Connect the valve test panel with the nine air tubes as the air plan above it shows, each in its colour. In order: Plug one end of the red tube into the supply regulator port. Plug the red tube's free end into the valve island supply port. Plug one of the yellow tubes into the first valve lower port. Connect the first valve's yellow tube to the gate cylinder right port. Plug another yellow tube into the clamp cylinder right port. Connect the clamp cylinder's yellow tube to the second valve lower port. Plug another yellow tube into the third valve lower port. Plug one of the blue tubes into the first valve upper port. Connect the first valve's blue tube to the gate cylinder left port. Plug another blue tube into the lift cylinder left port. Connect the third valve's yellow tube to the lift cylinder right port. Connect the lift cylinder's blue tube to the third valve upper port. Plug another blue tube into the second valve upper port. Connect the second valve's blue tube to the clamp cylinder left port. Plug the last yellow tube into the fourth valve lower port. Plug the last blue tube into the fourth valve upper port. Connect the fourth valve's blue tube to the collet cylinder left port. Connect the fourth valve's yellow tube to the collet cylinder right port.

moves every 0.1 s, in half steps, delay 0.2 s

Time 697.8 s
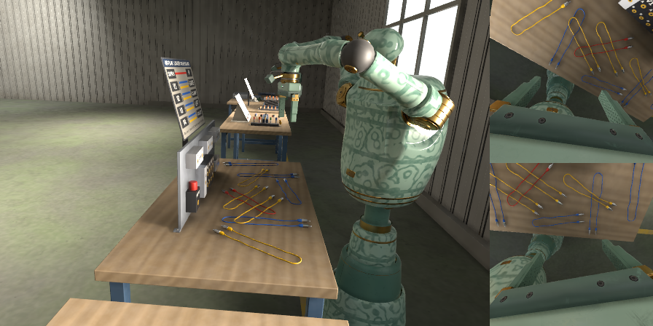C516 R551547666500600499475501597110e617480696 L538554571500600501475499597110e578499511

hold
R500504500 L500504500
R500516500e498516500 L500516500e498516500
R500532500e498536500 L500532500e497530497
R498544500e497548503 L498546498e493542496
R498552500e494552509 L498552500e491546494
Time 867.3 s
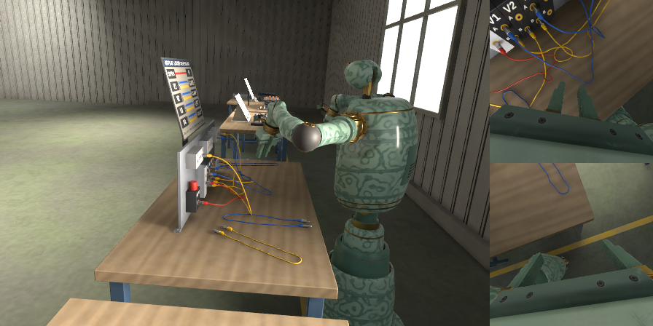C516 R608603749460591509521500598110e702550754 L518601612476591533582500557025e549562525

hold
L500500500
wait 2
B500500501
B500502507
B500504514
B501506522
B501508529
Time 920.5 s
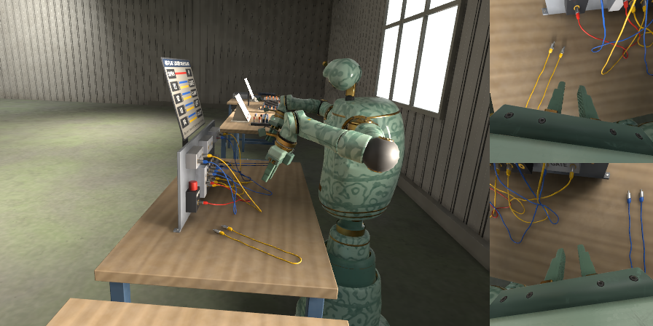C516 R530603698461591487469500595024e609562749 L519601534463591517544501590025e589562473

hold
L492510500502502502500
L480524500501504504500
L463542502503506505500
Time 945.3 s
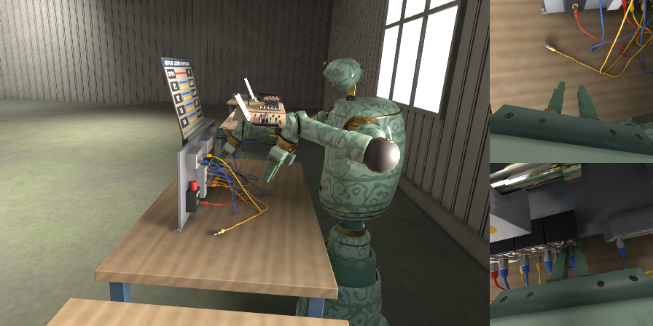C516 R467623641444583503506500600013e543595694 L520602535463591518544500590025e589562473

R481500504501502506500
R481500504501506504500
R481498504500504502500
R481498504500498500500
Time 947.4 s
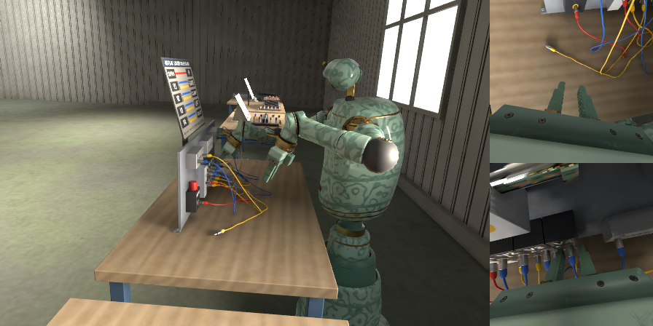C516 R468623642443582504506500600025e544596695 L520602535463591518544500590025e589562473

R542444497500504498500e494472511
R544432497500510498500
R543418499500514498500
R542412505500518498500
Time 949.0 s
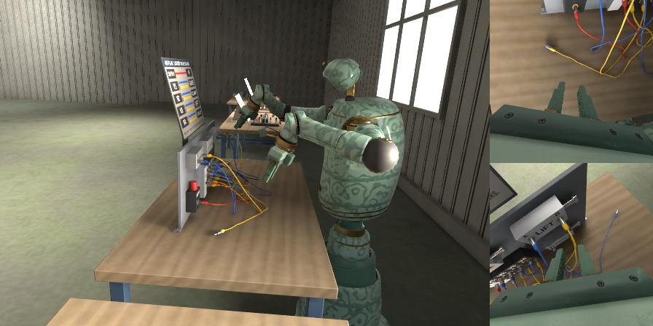C516 R490584685448581526546501589025e556569726 L520602535463591518544500590025e589562473

R503500607502518500500
R504504605502518500500
R500514594502518500500
R493530578502518502500
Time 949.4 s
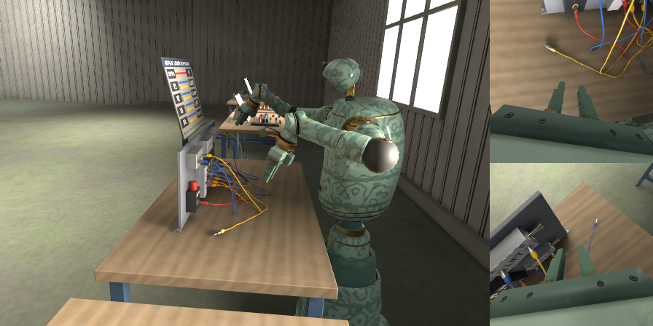C516 R490584709453582533558500582025e566571735 L520602535463591518544500590025e589562473

R485550560502518502500
R482564547502516500500
R479572540502514500500
R479574538500514502500
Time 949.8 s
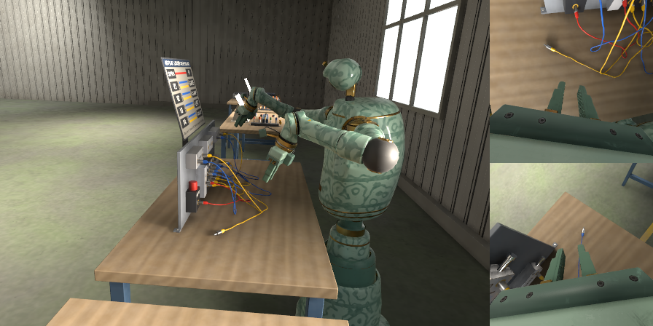C516 R489591727458581540569500573025e572575738 L520602535463591518544500590025e589562473

R479574538500516502500
R478572536502516502500
R478574536502514502500
R479574538500514502500
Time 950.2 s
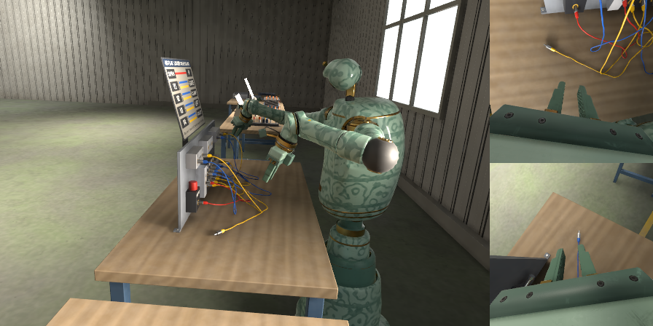C516 R485608737463581545577500564025e572581736 L520602535463591518544500590025e589562473

R477574538500514502500
R478574536502514500500
R480572535502514500500
R481564531500512502500
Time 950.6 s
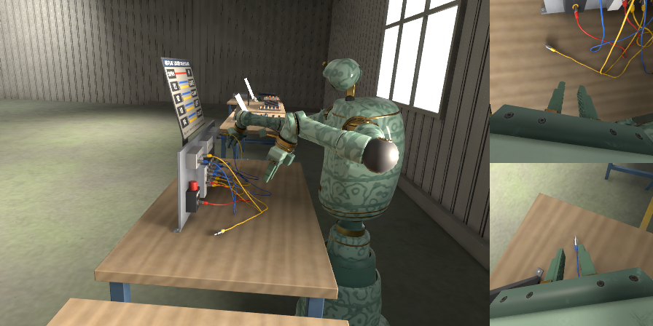C516 R480624746468581549584500554025e569587733 L520602535463591518544500590025e589562473

R485548523500508502500
R491530514500506502500
R495514503
hold
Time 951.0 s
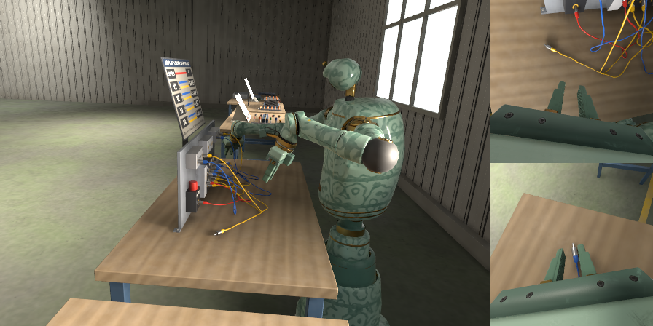C516 R476638753473581552589499546025e564591728 L520602535463591518544500590025e589562473

hold
hold
hold
hold
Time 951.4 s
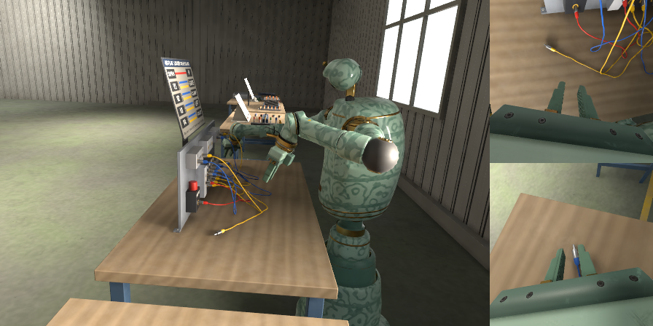C516 R476640754473581552589500545025e564592727 L520602535463591518544500590025e589562473

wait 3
R500510500
R502520500
R504530501
R505538503
R503536503
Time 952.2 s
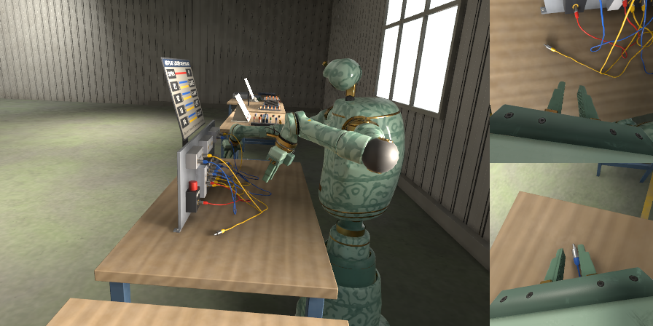C516 R476643754473581552589500545025e563593726 L520602535463591518544500590025e589562473

R502530500
R500522498
R500514498
R500506500
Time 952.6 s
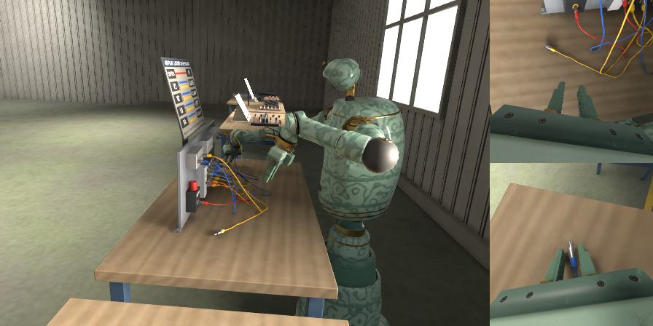C516 R477650754473581552589500545025e564595725 L520602535463591518544500590025e589562473

hold
hold
R502506500498500500474
hold
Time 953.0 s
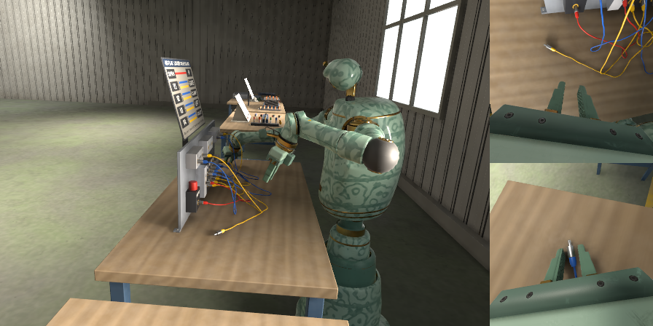C516 R477652754473580553589500545025e563596724 L520602535463591518544500590025e589562473

hold
hold
R496500499
R498492500
R499472496500498502500
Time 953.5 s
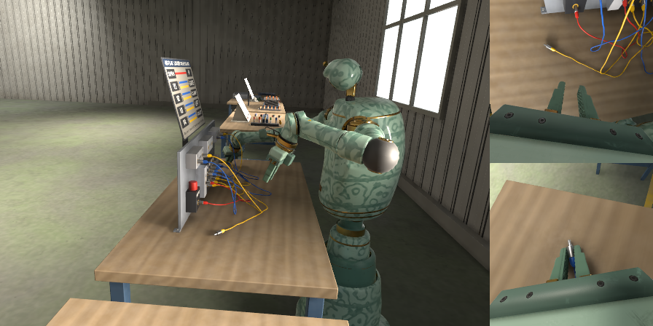C516 R477652754474581553589500545012e564596725 L520602535463591518544500590025e589562473

R502446490502496500500
R503428478500494500500
R501416466500490500500
R501408457500486498500e506470518
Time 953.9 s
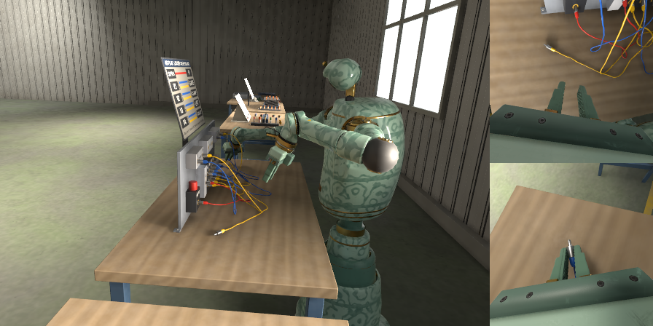C516 R477644752472580552588500547012e565594726 L520602535463591518544500590025e589562473

R502404453500484498500
R500402451500484500500
R501402449500484500500
R501402449500484498500
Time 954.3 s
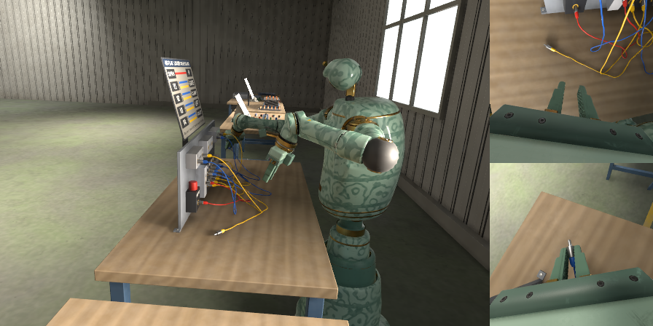C516 R476623743466580549582500557012e566589730 L520602535463591518544500590025e589562473

R501402449500482498500
R501402449498482498500
R501404449498484498500
R501416441500484500500
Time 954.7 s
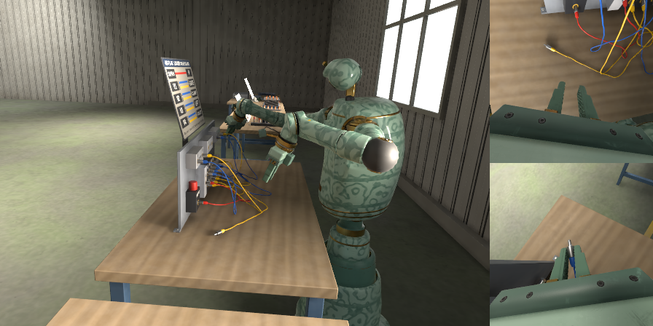C516 R476605733461580545575500566012e564583731 L520602535463591518544500590025e589562473

R501436429500484500500
R500460414500482500500
R501480400500482500500
R503494392500484498500
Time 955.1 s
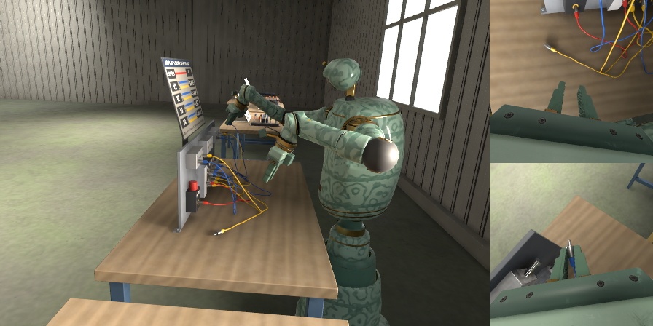C516 R476586718455581538565500576012e559576728 L520602535463591518544500590025e589562473

R502500390498484498500
R501500392498484500500
R503500390498482500500
R503500390498482498500
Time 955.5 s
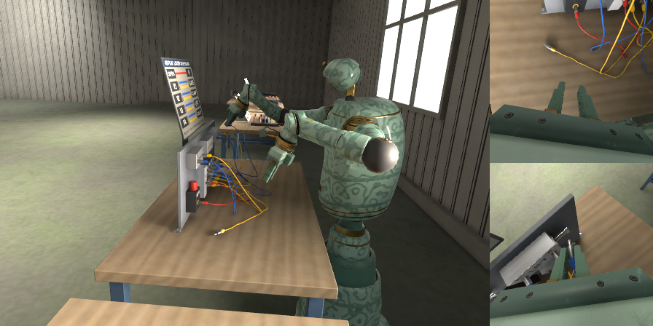C516 R476584694451581532555500584012e552574722 L520602535463591518544500590025e589562473

R502500390500482500500
R502500390500482500500e465496443
R502498390498482500500e466496439
R503500390498484500500e469496436
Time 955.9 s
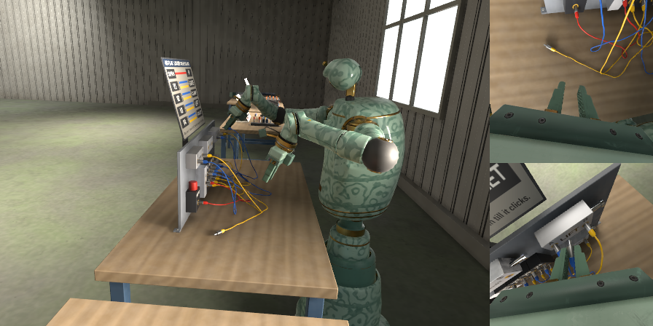C516 R477584669447581526543500590012e544571712 L520602535463591518544500590025e589562473

R503498390500484500500e472496432
R503498392500482500500e475498427
R502498390500482500500e478500424
R502500390500482502500e483502420
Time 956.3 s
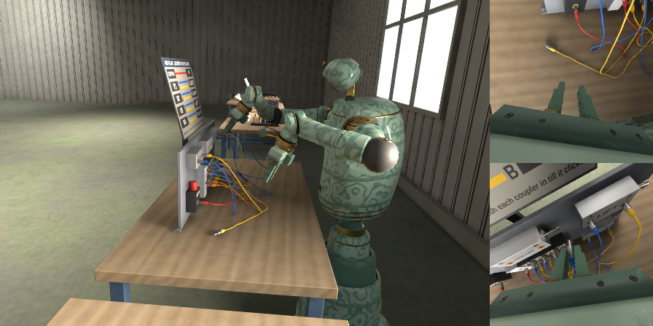C516 R477584645445581518531500595012e537569697 L520602535463591518544500590025e589562473

R502500390498482502500e487502419
R502504396498482502500e492508423
R503516411500482502500e498518436
R498532434500484500500
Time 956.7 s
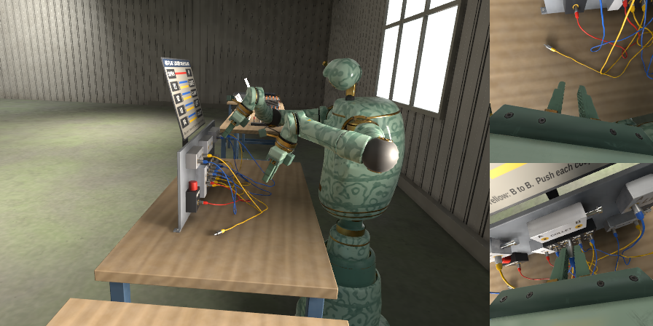C516 R478584620443581511518500598012e533569679 L520602535463591518544500590025e589562473

R490546463500488500500
R485544484498492502500
R484528499498496502500
R489512504
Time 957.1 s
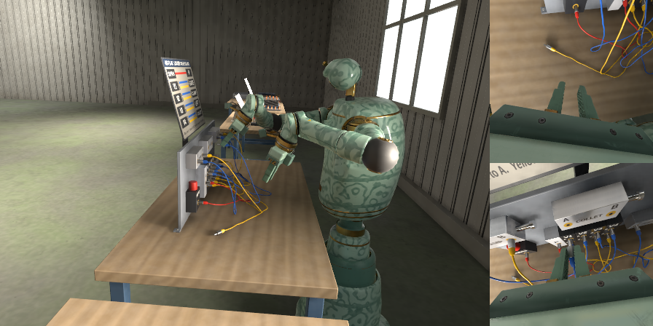C516 R477592608442581505508499600012e533574668 L520602535463591518544500590025e589562473

R495504503
hold
hold
hold
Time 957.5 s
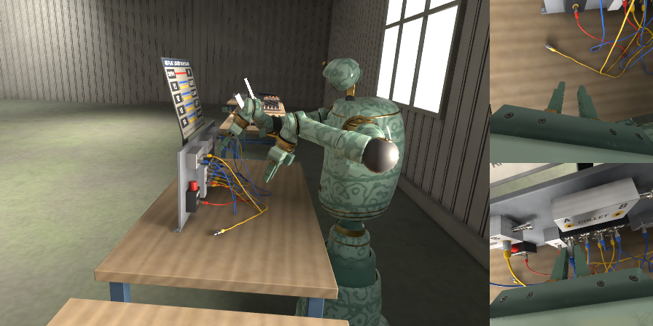C516 R474595608442581504507500600012e534577668 L520602535463591518544500590025e589562473

hold
hold
R502500502
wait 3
R491498504500498498500
R482498506
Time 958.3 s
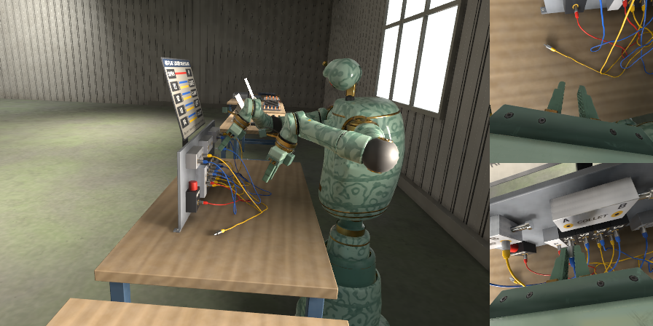C516 R474595608442581504507500600012e534577669 L520602535463591518544500590025e589562473

R478498507
R476498505
R476498505500500500500
R479498502
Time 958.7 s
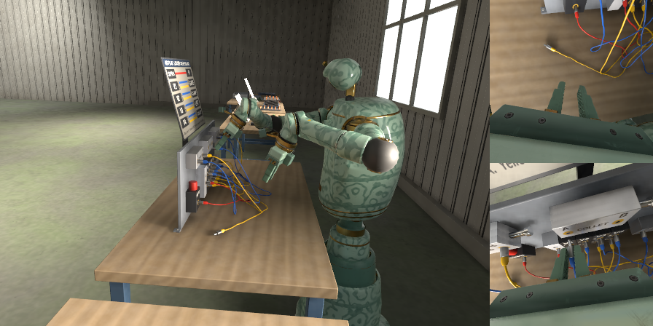C516 R470595609443582504506500600012e533576668 L520602535463591518544500590025e589562473

R482496500
R481498502
R479498504
R479498504
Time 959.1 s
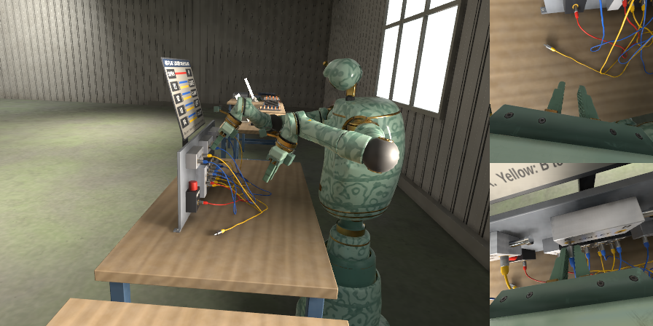C516 R467595610444583504506500600012e533575666 L520602535463591518544500590025e589562473

R481498502
hold
R493498503
R500498502
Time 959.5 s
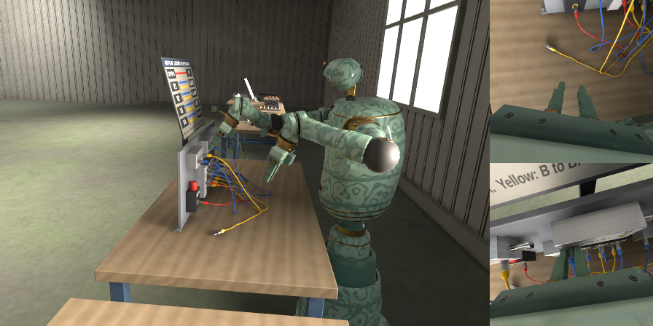C516 R465595610445583504506500600012e533574665 L520602535463591518544500590025e589562473

R502498500
hold
hold
hold
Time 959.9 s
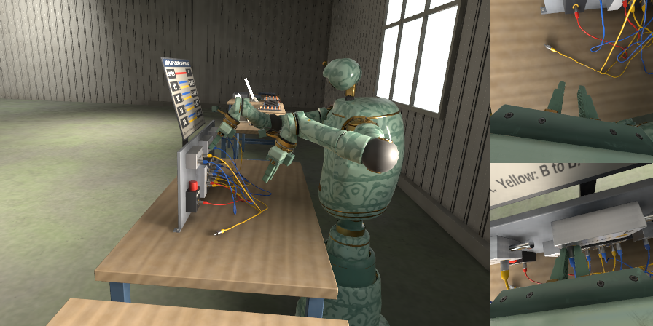C516 R465595610444582504506500600012e533574665 L520602535463591518544500590025e589562473

hold
R500498502500500500512
hold
hold
hold
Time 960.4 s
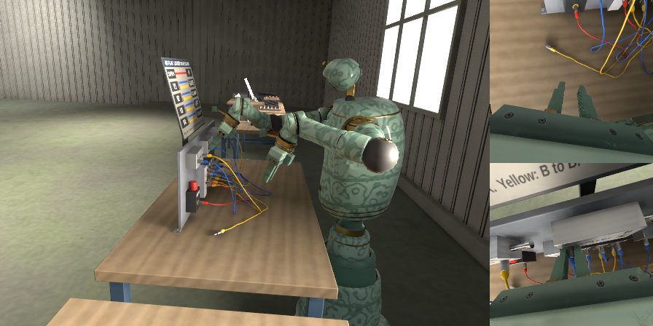C516 R465595610444583504506500600017e533574666 L520602535463591518544500590025e589562473

R502500500 L502500500500500500496
R506494501 L506500499500496500500
R515486499 L513502497502490502492
R525476499 L519512490501480504500
R534468501 L518526483501472504496
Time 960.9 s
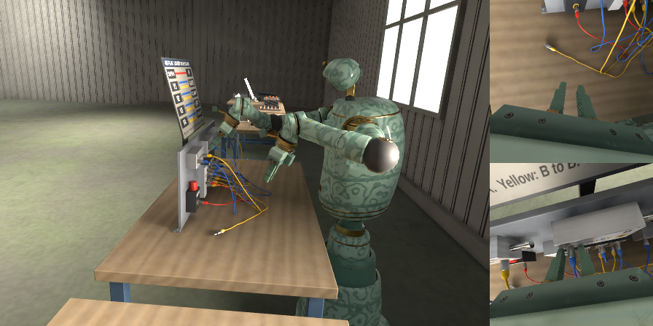C516 R465595610444582504506500600024e533574666 L520602535463591517543500590021e590562473

R542470513500498498500 L509538477501468504500
R549480529500496498500 L498548473501466504496
R552494552501494496500 L485548476501464506500
R554506571499492494500 L471542483501464506500
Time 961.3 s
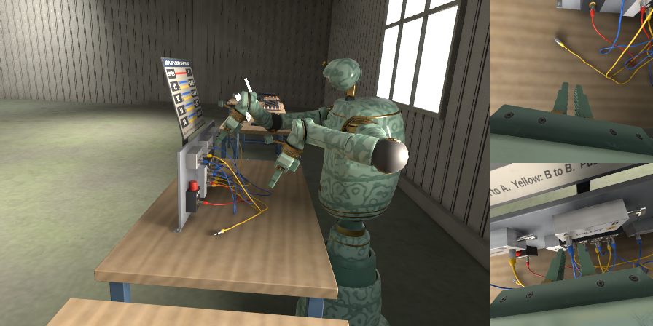C516 R472589611443582503505500600024e533573669 L523608531457590510524500597013e595562472

R556514582499490494500 L457536493501464506500
R557518584502490492500 L447532497499464506500
R557520584502490492500e531516593 L445530498499464506500
R557520584502490492500e538520590 L445530500498464508503
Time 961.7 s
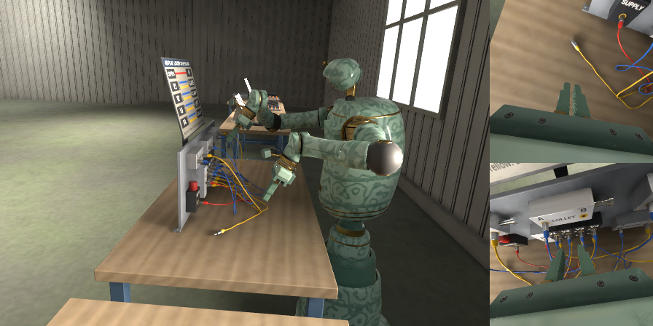C516 R483589625445583499499501600024e535576687 L517618527453588499497500600007e590564473

R557518584502490492500e544516587 L445530500498464508503
R557516584502490492500e551512587 L445530500497464505497
R557516586502490492500e559514585 L443530500497462505500e427518535
R557518584502490492500e566516580 L445528500497464505500e430516538
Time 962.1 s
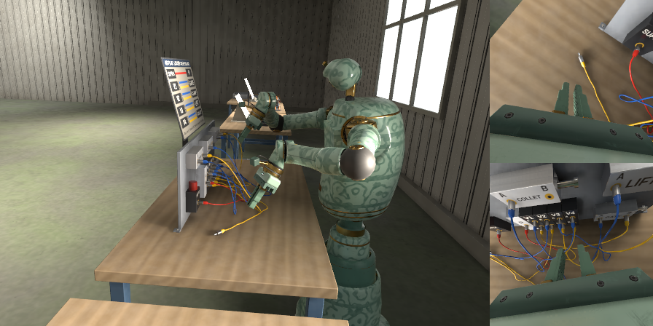C516 R495593643448586495491500600024e543580707 L505625527451586485470500595010e575569477

R557518584501490494500e573514577 L445528498497464505500e437518544
R557518584501490494500e582512573 L447530499497464505500e439520544
R555516584502490492500e589508569 L449528499495466505500
R555516584504490493500e597504564 L453524500495468505500
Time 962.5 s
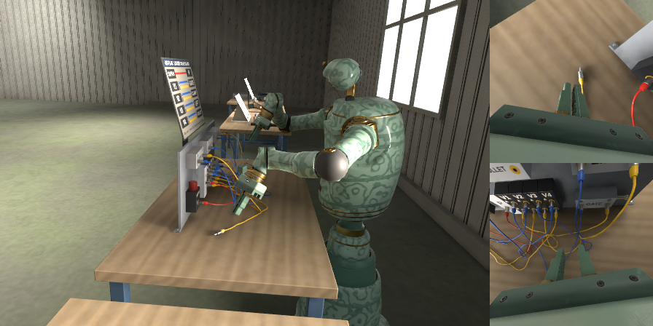C516 R508597662452588492484500599024e558584725 L492632526454584469444500583005e559574485

R557516584503490495500e606498558 L465518501497476503500
R558518582501490494500 L477512501497484503500
R554516579501490494500 L489504502
R549514574503492495500 L498500502500498500500
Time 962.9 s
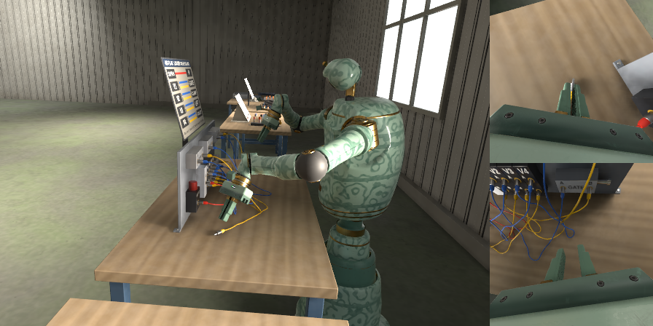C516 R520600681457589489476500597024e580585739 L482638526460581457427500568005e549577495

R536508553503492497500
R522504531503494497500e558452515
R511502515e525486506
Re508498502
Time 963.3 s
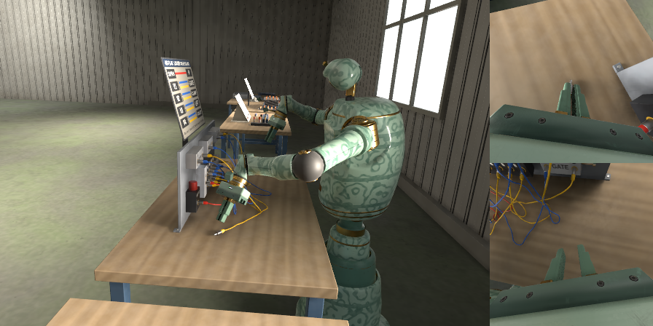C516 R530603696460591487470500595024e605573748 L481638526462581455424500565005e547578497

R502500502500500500500
hold
hold
L500504500500500500504
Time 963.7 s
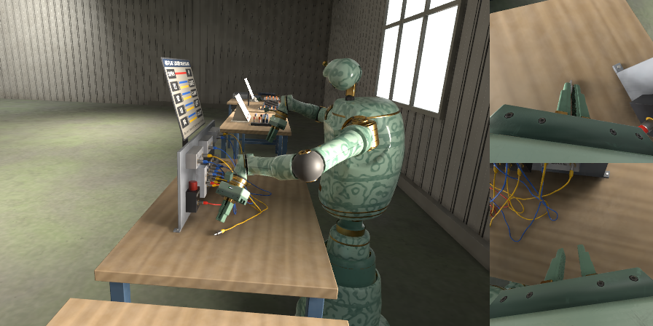C516 R531604698461591487469500595024e608572749 L481638526462581455424500565005e547578497

L500510500500500500513
L500516500
L500520500500498500508
L500522500
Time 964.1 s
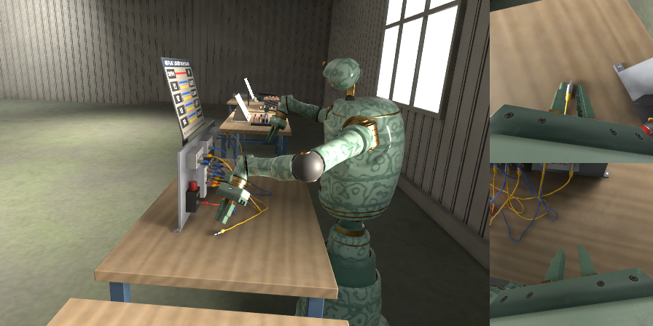C516 R531604698461591487469500595024e608572749 L481640526462581455424500565018e547578497

L500524500
L502528500502500500500
L502528500
L500524500
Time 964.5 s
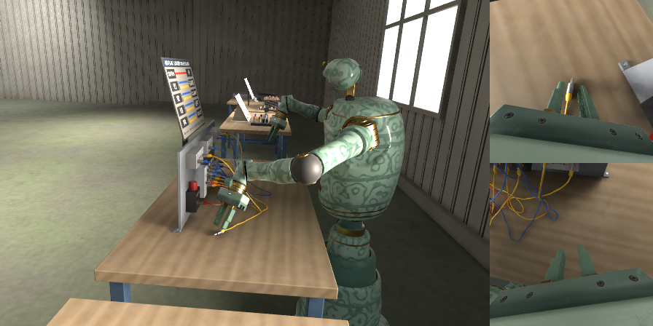C516 R531604699461591487469500595024e608572749 L481645526462581455424501565026e547581498

L500516500
L500508500
hold
hold
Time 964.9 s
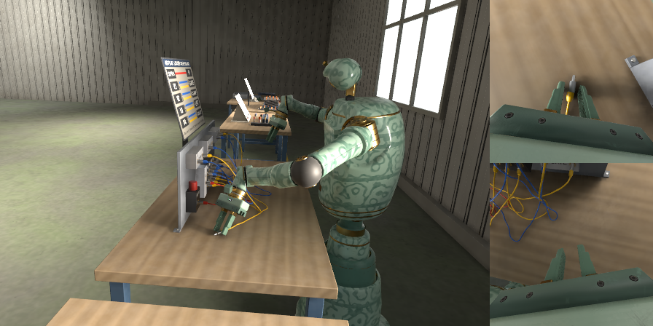C516 R531604699461591487469500595024e608572749 L481650526462581455424500564026e547583499

L500506500500500500474
hold
hold
L500506498502500498500
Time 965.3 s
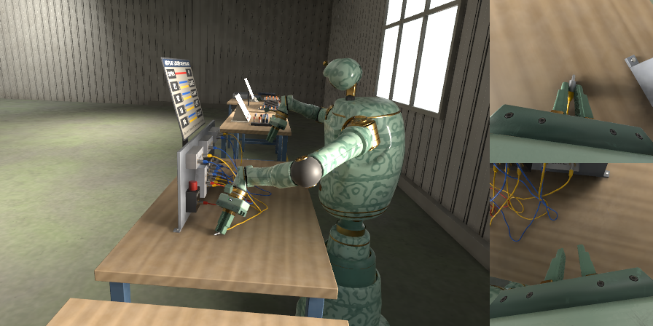C516 R532604699461591487469500595024e608572749 L481650527462580454424500565013e546583499

hold
L503498503
L507490508
L514472511
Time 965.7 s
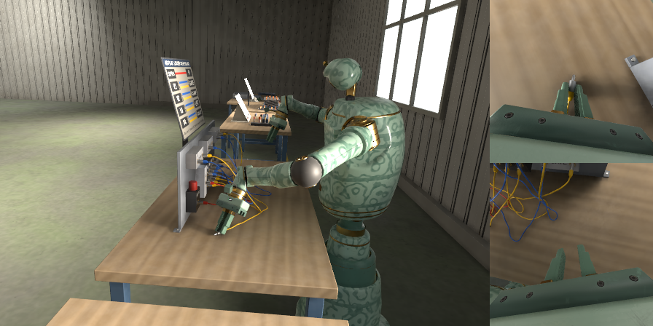C516 R532604699461591487469500595024e608572749 L481650527462581455424500565012e547583499

L525456516500502502500
L542450515498504502500
L558450508498508500500
L573450502500512498500
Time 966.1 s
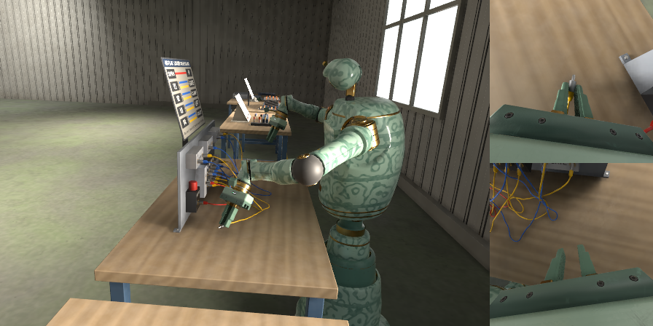C516 R531604699461591487469500595024e608572749 L485643530461581456425499566012e547581497

L584450500500514498500
R502498498 L579452511498516500500
L565454531498516500500
L541456558498516498500e474478515
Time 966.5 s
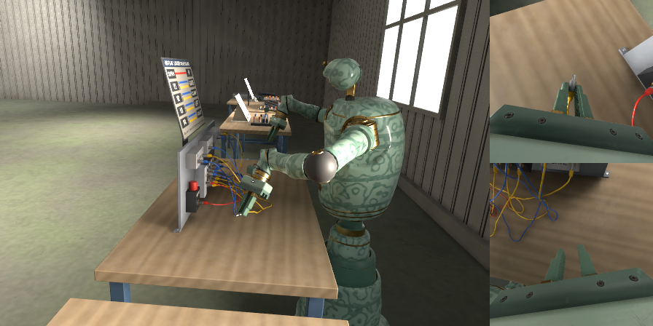C516 R531604698461591487469500595024e608572749 L499633530457581459430499572012e555576489

L519458580500516498500e446476539
L511460592500516498500
L507460598500518500500
L506460602500518500500e429440581
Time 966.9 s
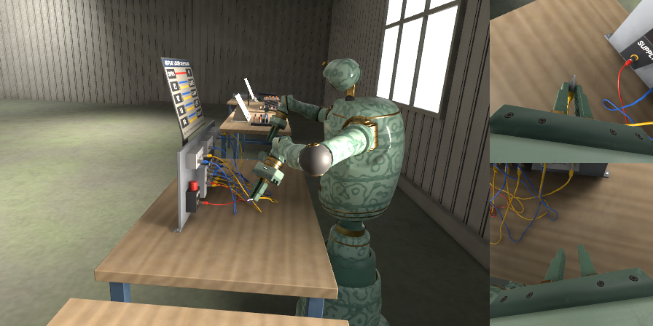C516 R531604698461591487469500595024e608572749 L509622545452581466441500581012e551572492

L506460602500518500500e435404590
L505458599500516498500e451404594
L507458600500516498500e463428594
L507458600500518500500
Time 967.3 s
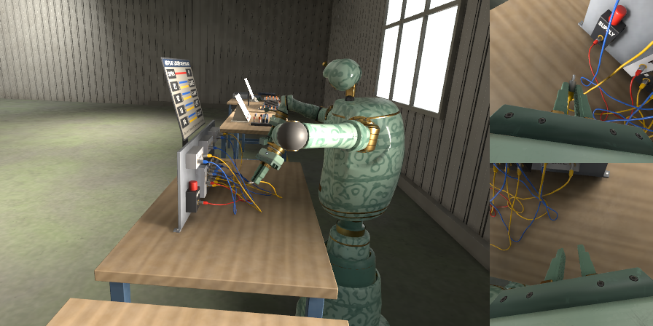C516 R531604698461591488469500595024e608572749 L510614567447580472453500588012e536558509

L507460600500518500500
L507460600502518498500
L507458600502518500500e488480575
L507458600502518500500e493486578
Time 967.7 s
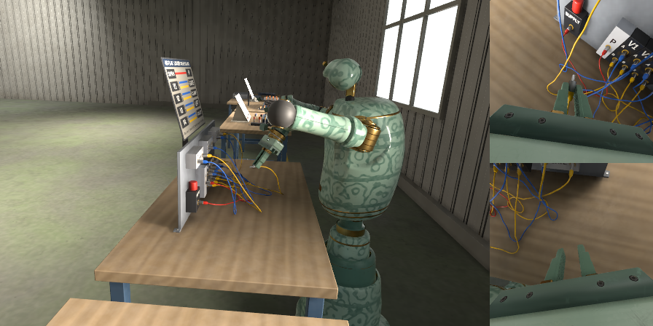C516 R532604698461591488469500595024e608572749 L511606587445580477463501593012e529545530

L505460599502518500500e498484575
L505460599500518500500e500490574
L501460597500518500500e503498572
L486468583502518500500e500512555
